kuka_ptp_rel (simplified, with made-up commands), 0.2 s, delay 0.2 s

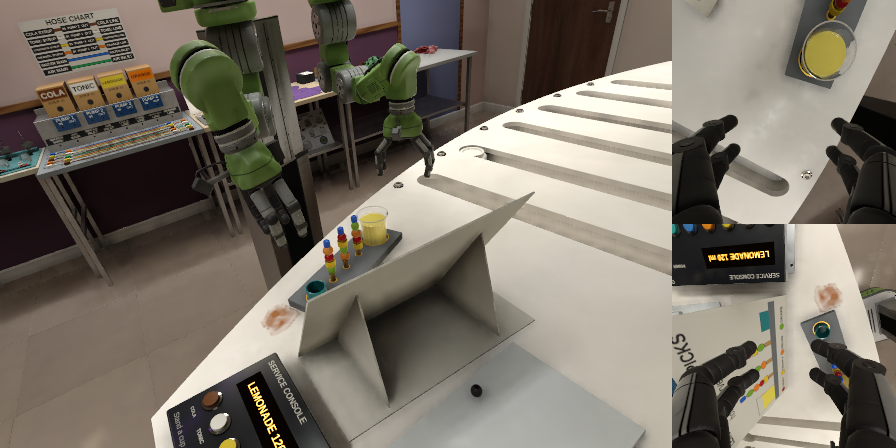R joints 46 -1 95 28 123 159 -86, 440 -494 269, 21 8 -98, -90 41 -15, 60, tips 19 -38 146, 18 38 147, -18 38 147, -18 -38 147. L joints -34 -19 95 37 60 -148 110, 424 -35 171, 0 0 -100, -96 -27 0, 104, tips 18 60 146, 18 -60 147, -18 -60 146, -18 59 147. Torso joints 816. Base. Camera 864 -848 595, -56 64 -52, 80 58 -14

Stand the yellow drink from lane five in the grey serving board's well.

END
